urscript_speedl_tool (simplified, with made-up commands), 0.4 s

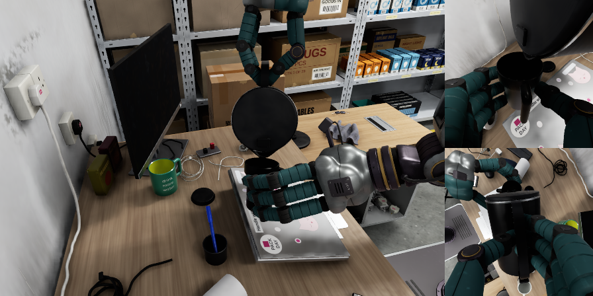R 94 268 712, -14 92 -35, -97 -6 24, 0, tips 0 -11 228, 37 7 233, 0 11 234, -37 2 231. L 78 477 539, -85 43 30, 45 29 84, 57, tips 0 45 231, 37 -40 234, 0 -41 234, -37 -38 234. Camera 682, -2 55 83, 100 4 0

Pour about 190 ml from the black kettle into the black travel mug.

right: speedl(in_tool([0.031, -0.003, -0.004, -0.01, -0.14, -0.01]), a=5)
right: rq_move(255)
right: set_thumb([0.000, 0.000, 0.000])
right: set_index([0.000, 0.003, 0.002])
right: set_middle([0.000, 0.000, 0.000])
right: set_ring([0.000, -0.004, -0.002])
left: speedl(in_tool([0.000, 0.000, 0.000, 0.00, 0.00, 0.00]), a=5)
left: rq_move(201)
left: set_thumb([0.000, 0.000, 0.000])
left: set_index([0.000, 0.000, 0.000])
left: set_middle([0.000, 0.000, 0.000])
left: set_ring([0.000, 0.000, 0.000])
